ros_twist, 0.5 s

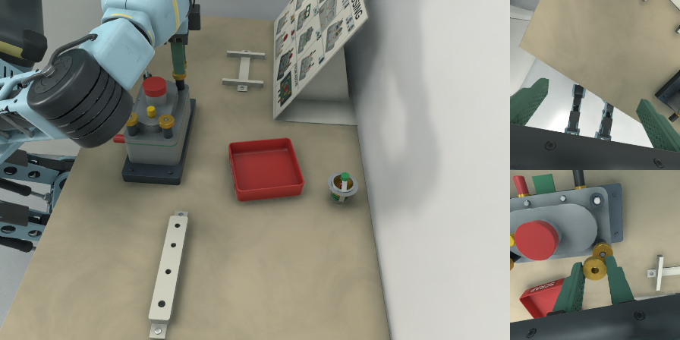R 464 -219 159, 0 0 -100, 28 96 0, 27. L 472 82 233, 0 0 -100, 0 -100 0, 110. Base. Camera 338 -941 661, 26 61 -75, 94 -33 5

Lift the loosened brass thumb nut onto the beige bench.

right_twist: {linear: {x: 0.160, y: -0.089, z: -0.123}, angular: {x: 0.02, y: 0.00, z: -1.91}}
right_gripper: {position: 0.000}
left_twist: {linear: {x: 0.000, y: 0.000, z: 0.000}, angular: {x: 0.00, y: 0.00, z: 0.00}}
left_gripper: {position: 0.110}
cmd_vel: {linear: {x: 0.000, y: 0.000}, angular: {z: 0.000}}
